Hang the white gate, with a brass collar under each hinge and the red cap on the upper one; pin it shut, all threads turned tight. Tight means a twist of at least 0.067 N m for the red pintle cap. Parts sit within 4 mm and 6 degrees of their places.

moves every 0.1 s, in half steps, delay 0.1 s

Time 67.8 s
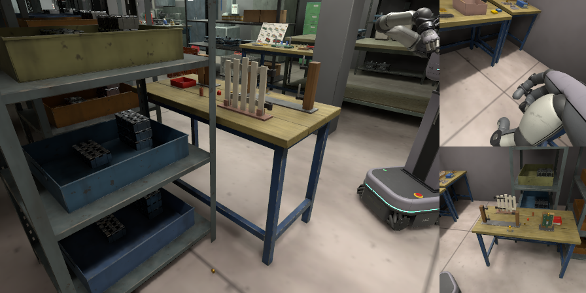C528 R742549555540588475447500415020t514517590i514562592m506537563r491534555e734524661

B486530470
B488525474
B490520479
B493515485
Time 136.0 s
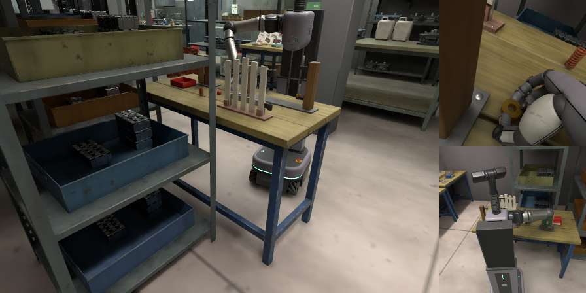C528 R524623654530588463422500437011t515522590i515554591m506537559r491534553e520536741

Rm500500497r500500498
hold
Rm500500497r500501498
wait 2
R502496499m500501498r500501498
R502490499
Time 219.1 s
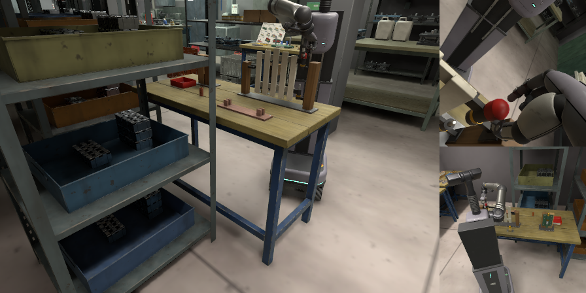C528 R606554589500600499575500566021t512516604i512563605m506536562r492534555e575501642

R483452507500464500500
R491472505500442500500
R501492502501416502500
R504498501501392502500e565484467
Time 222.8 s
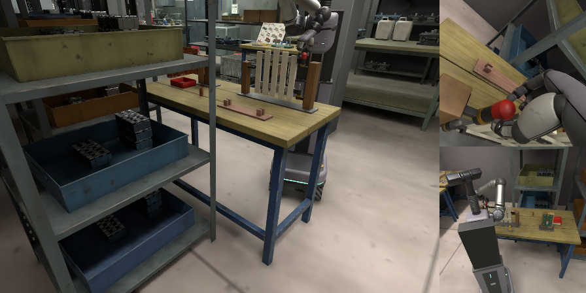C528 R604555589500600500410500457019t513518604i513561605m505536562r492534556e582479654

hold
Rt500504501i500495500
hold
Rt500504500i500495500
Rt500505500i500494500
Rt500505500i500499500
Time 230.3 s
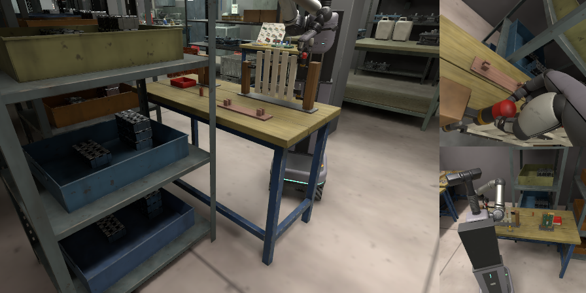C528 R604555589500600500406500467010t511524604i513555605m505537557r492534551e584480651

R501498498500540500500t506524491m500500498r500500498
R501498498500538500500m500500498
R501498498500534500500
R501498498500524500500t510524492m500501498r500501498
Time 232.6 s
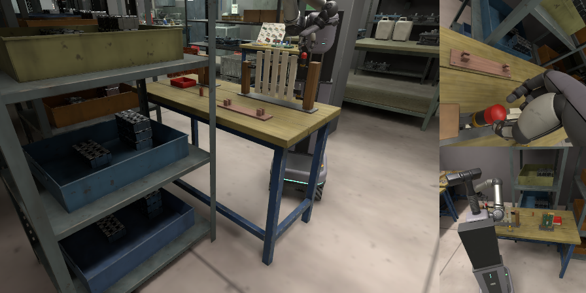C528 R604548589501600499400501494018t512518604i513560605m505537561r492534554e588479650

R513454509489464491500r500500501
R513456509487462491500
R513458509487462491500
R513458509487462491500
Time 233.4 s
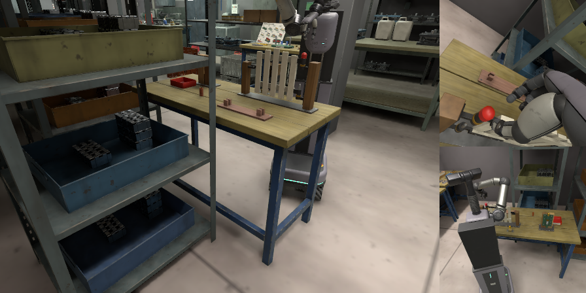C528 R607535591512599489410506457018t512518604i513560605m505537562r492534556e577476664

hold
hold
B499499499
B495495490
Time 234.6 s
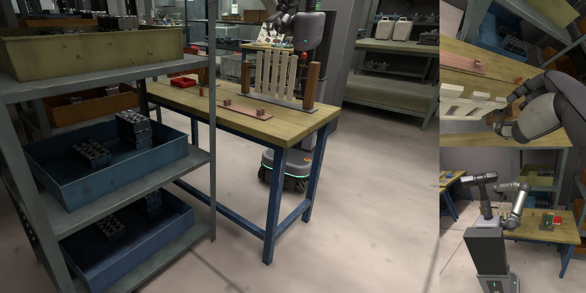C528 R570535639508599486401506485018t512518604i513560605m505537562r492534556e563476713

B475478454
B483485468
B492492484
hold
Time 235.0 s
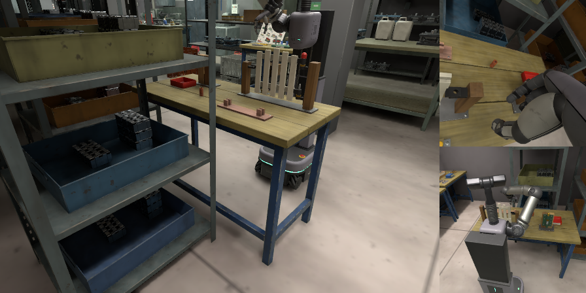C528 R560535664506599485400506497018t512518604i513560605m505537562r492534556e562476741

hold
hold
hold
hold
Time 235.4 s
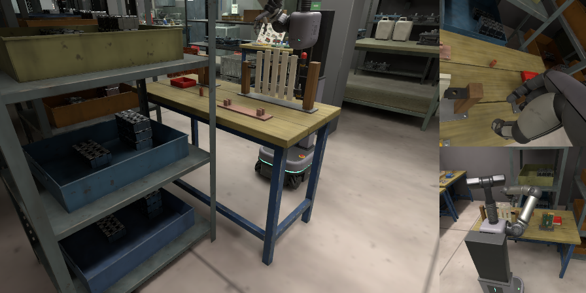C528 R559535662506599485400506497018t512518604i513560605m505537562r492534556e562476742

hold
hold
R508540500494496502500
R516580504490492501500
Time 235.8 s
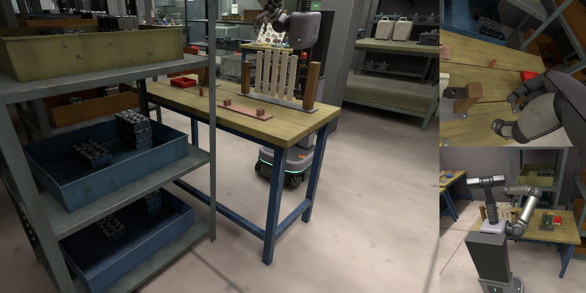C528 R559535662506599485400506497018t512518604i513560605m505537562r492534556e562476742

R521610507485488500500
R523618508484486500500
R525620508484486500500
R525620508484486500500
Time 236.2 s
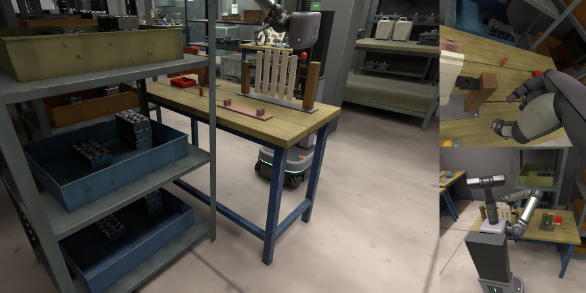C528 R563556663507597476401504489018t512518604i513560605m505537562r492534556e558480740

R525620508484486500500
R525620508484486500500e470556454
R523620508484486500500e469570450
R523620506484486500500e469580449
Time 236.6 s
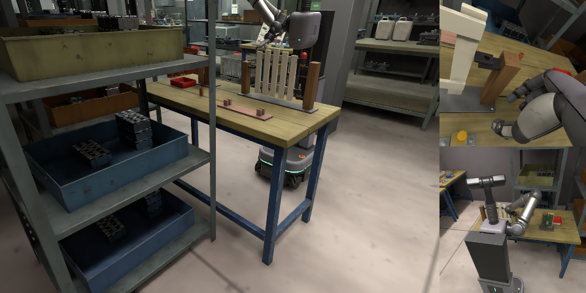C528 R566574664508595469402503482018t512518604i513560605m505537562r492534556e554486734

R523620506484486500500e471590448
R523612506484488500500
R518580505
R511540503494494500500
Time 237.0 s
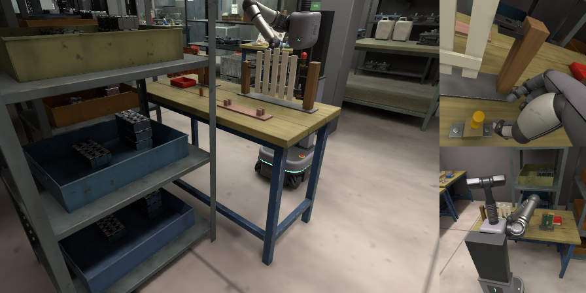C528 R569594665511591461403501474018t512518604i513560605m505537562r492534556e549500726

hold
R502500499
hold
hold
hold
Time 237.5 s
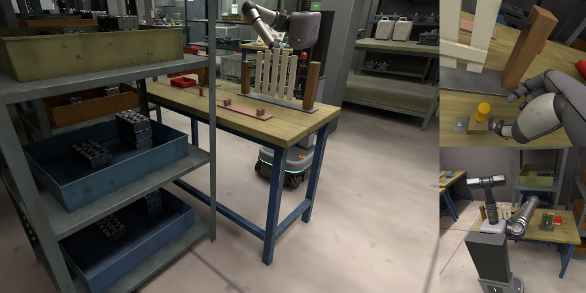C528 R570597665512591460404501472018t512518604i513560605m505537562r492534556e548505724

hold
R499498498
hold
hold
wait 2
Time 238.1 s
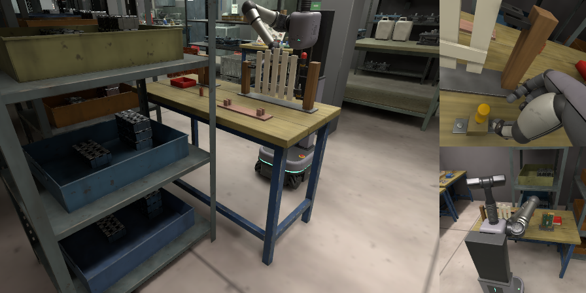C528 R570597665512591460404500472018t512518604i513560605m505537562r492534556e548505724

R506514486
R509530473
R513540465
R512542468
R509536479
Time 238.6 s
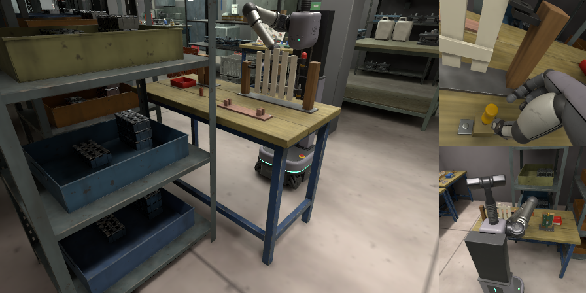C528 R571601662512591460404500473018t512518604i513560605m505537562r492534556e549508720

R506528490
R503518497
hold
hold
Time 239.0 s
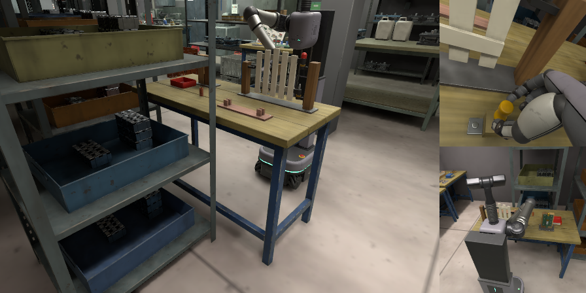C528 R572607659512591460404501472018t512518604i513560605m505537562r492534556e550513716

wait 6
Rt500504500i499496500
hold
Ri500496500
Rt500503500i500495500
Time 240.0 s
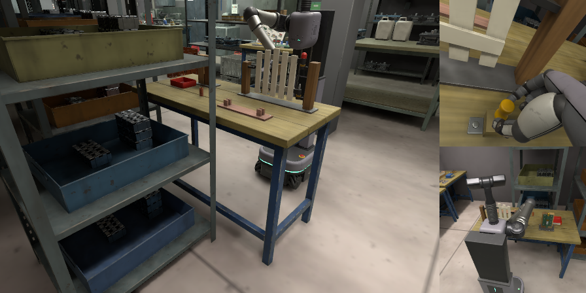C528 R572607659512591460404500472013t512522604i512557605m505537562r492534556e550513716

hold
Rt500502500i500496500
Rt500503500i500495500
hold
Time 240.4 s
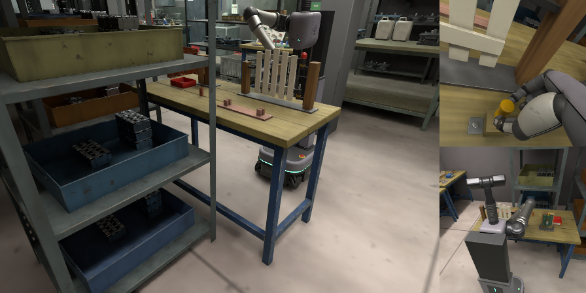C528 R572607659512591460404500472009t512524604i513553605m505537562r492534556e550513716

Rt500503500i501495500
Rt500501500i500497499
Rt501506499i501493498m500500499r500500498
Rt501510497i502490496m500500497
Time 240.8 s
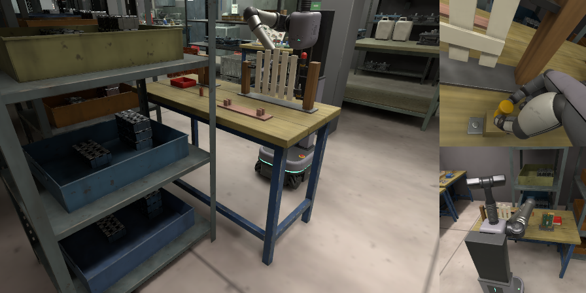C528 R572607659512591460404500472007t512524604i513551606m505537562r492534556e550513716

R502494501t501511497r500500497
R502482501t501512496i502489496m500500497
R502472501t501511497m500500497r500500498
R502468499r500500498
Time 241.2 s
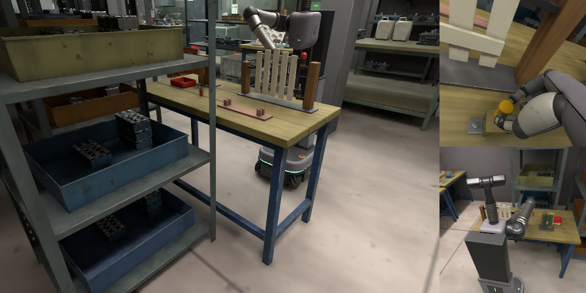C528 R572606659512591460404501472006t513525604i514550605m505537559r492534553e550513716

R502466499m500500497r500500498
R502466499
R497450497m500500498r500500498
R492422492m500500498r500500498e502444535
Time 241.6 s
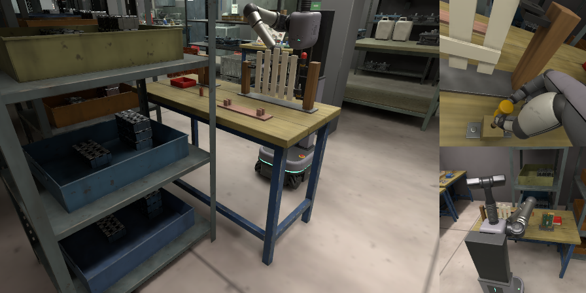C528 R572601659512591460404500473006t513525604i514550605m505537556r492534551e551508718

R484396488e504428551
R482382486m500500498r500501498e509422560
R477380484
R469382478
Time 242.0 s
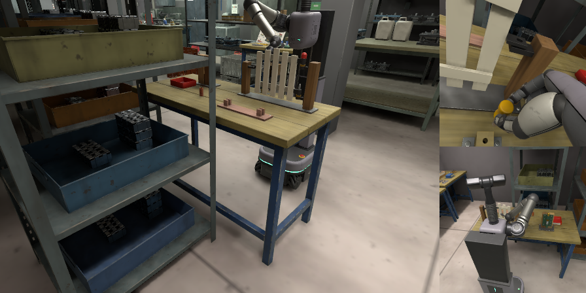C528 R569583657512591460404500473006t513525604i514550605m505537554r492535548e552494728

R458388468
R445398461t502511497m500501499r500501499
R430418451
R417442442e498500509
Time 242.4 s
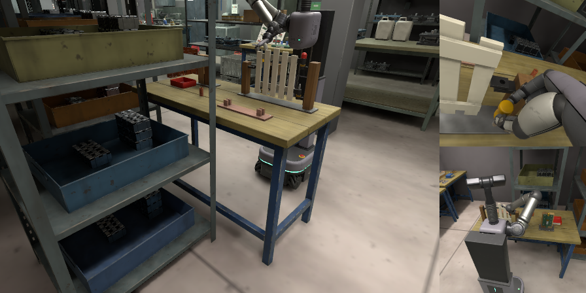C528 R562567653512591460404500473006t513525604i514550605m505537553r492535547e554486735

R425466448
R451484466
hold
hold
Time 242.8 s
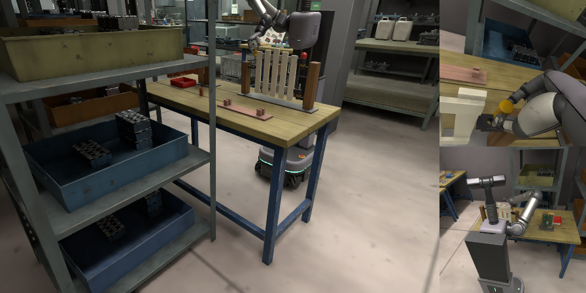C528 R550559645512591460404501472006t513525604i514550605m506538553r492536547e554487736

hold
hold
hold
hold
R504500499
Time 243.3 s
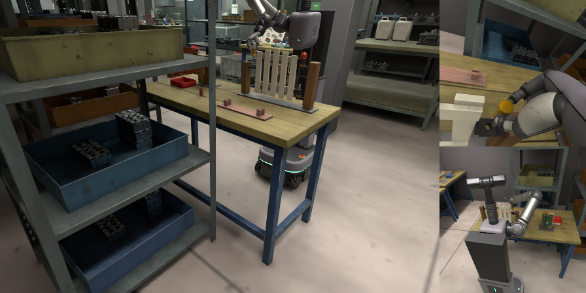C528 R549559644512591460404500472006t513525604i514550605m506538553r492536547e554487735

R505502496
R504506493
R506508490502500499500
R504510491
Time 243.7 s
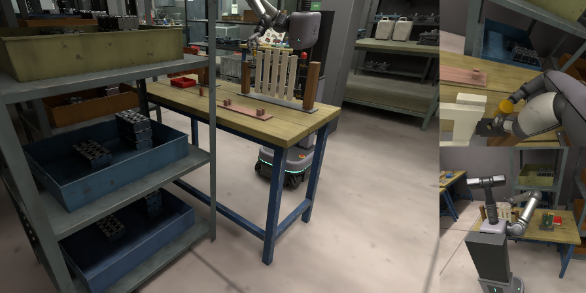C528 R550560643512591460404501472006t513525604i514550605m506538553r492536547e554487734

R503510495
R501510498
R502512499
R502512499
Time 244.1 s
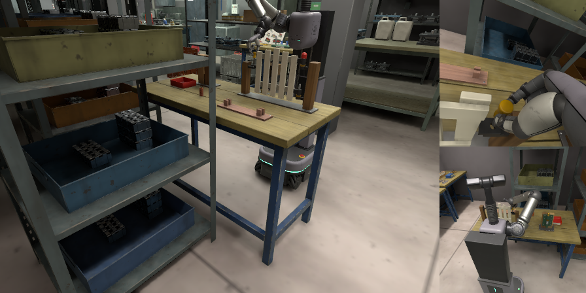C528 R550562643512591460404501472006t513525604i514550605m506538553r492536547e554488733

R502512499
R502510499
R501510498
R501510498
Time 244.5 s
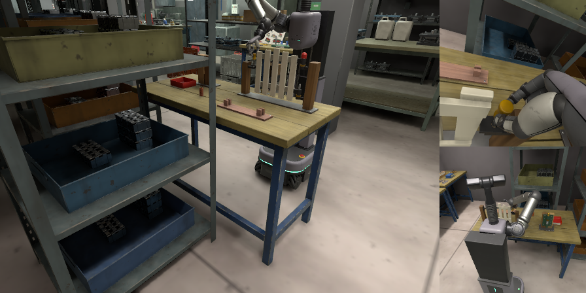C528 R550564643512591460404501472006t513525604i514550605m506538553r492536547e553489732

R501510498
R502512499
R502512501
R502512501
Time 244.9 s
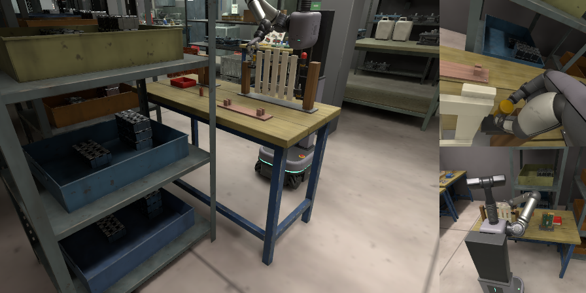C528 R549566642512591460404501473006t513525604i514550605m506538553r492536547e553490731

R502512501
R502512499
R502512499
R502512499
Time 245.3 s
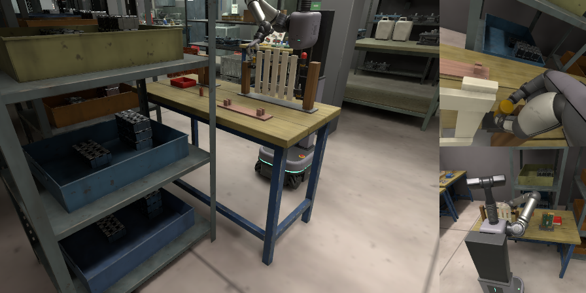C528 R549568642512591460404501472006t513525604i514550605m506538553r492536547e553491730

R502512499
R502510499
hold
hold
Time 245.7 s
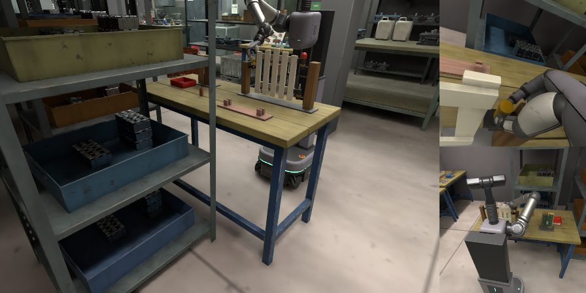C528 R549571642512591460404501472006t513525604i514550605m505538553r492536547e552492729

hold
Rt501509498i501492498
Rt500503499i500497499
Rt500499500i500501500
Rt500497500i500502500
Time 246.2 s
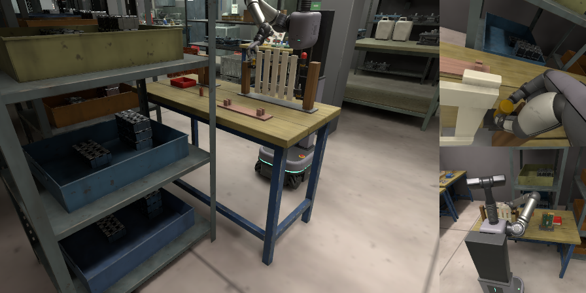C528 R549571642512591460404501472006t513525604i513551606m506538553r492536547e552492729

Rt500497500i500503500
Rt500496500i500504500
Rt500496500i500506500m500499504r500499504
Rm500500505r500498505
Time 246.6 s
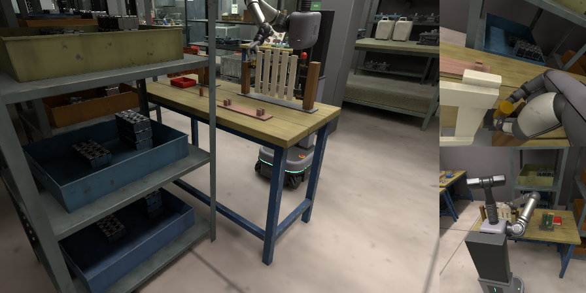C528 R549571642512591460404501472011t513522604i513554605m506538553r492536547e552492729

Ri500504500m500500505r500498507
Rm500500505
R502496501i499501500m500500504r500500504
R502480501m500499504
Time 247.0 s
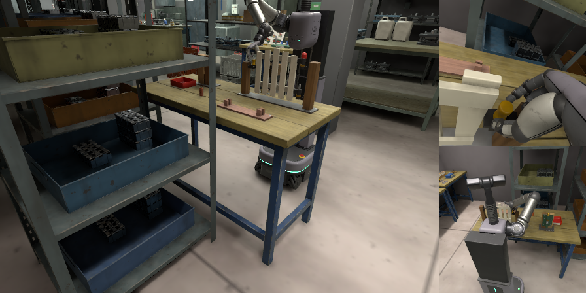C528 R549571642512591460404501472017t513519604i513559605m506538558r492534553e552492729

R502462506
R497438519
R492422538
R486412554
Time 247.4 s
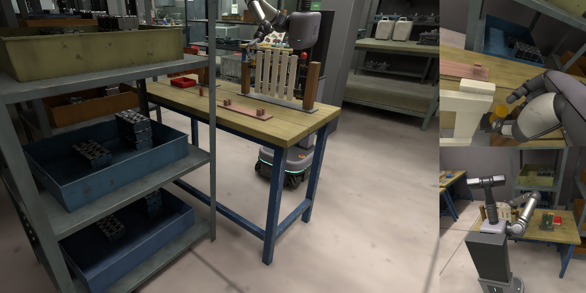C528 R549566643512591460404501473016t513519604i512559605m506536562r492534555e553489732

R486414560
R492440544
R498468523
hold
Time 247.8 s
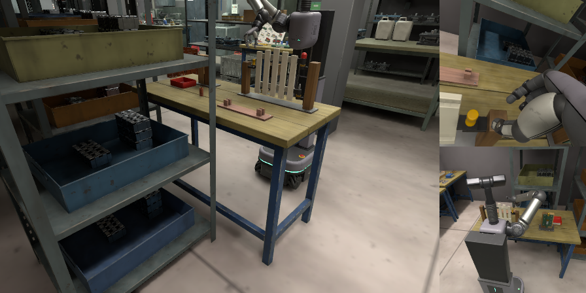C528 R547552652512591460404501472016t513519604i512559605m506536562r492534555e554484746

hold
hold
hold
hold
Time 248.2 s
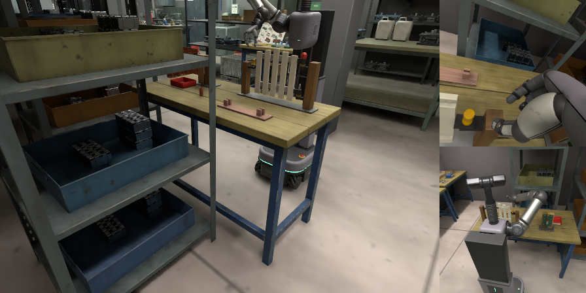C528 R546551653512591460404501472016t513519604i512559605m506536562r492534555e554483747

hold
hold
hold
hold
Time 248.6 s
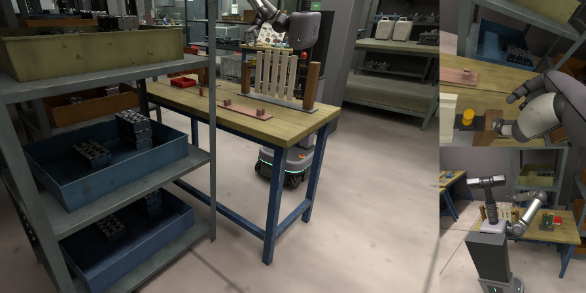C528 R546551653512591460404501473016t513519604i512559605m506536562r492534555e554483747

hold
hold
hold
hold
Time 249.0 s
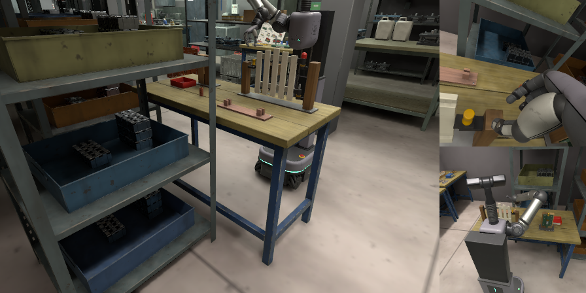C528 R546551653512591460404501473016t513519604i512559605m506536562r492534555e554483747

done
